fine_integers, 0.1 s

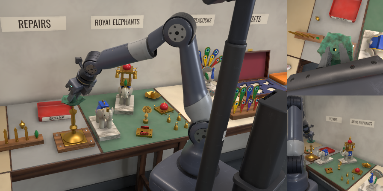R 561 227 222, 55 7 -83, 12 -99 0, 23. Base. Camera -399 838 807, 61 -66 -45, -70 -71 8
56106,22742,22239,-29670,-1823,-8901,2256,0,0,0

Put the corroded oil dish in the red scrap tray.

58722,22002,24682,-29771,-1442,-8925,1356,-8,15,1
